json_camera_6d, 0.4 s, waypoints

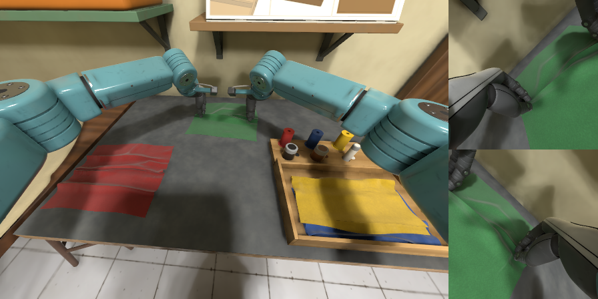R 97 -124 580, 0 69 72, 7 -72 69, 0, tips 16 40 124, 21 52 125, 4 52 124. L -89 -139 593, -1 69 73, -8 72 -69, 0, tips 16 -41 124, 21 -54 125, 4 -53 124. Base. Head 4 46. Camera 352, 0 -69 -72
{"right": {"position": [0.097, -0.124, 0.580], "rotation": [-0.997, -0.053, 0.052, 0.074, -0.718, 0.692], "gripper": 0.000, "thumb": [0.016, 0.040, 0.124], "index": [0.021, 0.052, 0.125], "middle": [0.004, 0.052, 0.124]}, "left": {"position": [-0.089, -0.139, 0.593], "rotation": [0.997, 0.060, -0.047, -0.076, 0.725, -0.685], "gripper": 0.000, "thumb": [0.016, -0.041, 0.124], "index": [0.021, -0.054, 0.125], "middle": [0.004, -0.053, 0.124]}, "base": [0.000, 0.000, 0.000], "head": [0.071, 0.804]}

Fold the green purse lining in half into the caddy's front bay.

{"right": {"position": [0.097, -0.130, 0.574], "rotation": [-0.997, -0.052, 0.052, 0.074, -0.717, 0.693], "gripper": 0.000, "thumb": [0.016, 0.041, 0.124], "index": [0.021, 0.052, 0.124], "middle": [0.004, 0.052, 0.124]}, "left": {"position": [-0.089, -0.143, 0.586], "rotation": [0.998, 0.049, -0.047, -0.067, 0.724, -0.687], "gripper": 0.000, "thumb": [0.017, -0.041, 0.124], "index": [0.021, -0.052, 0.124], "middle": [0.004, -0.052, 0.123]}, "base": [0.000, 0.000, 0.000], "head": [0.070, 0.804]}
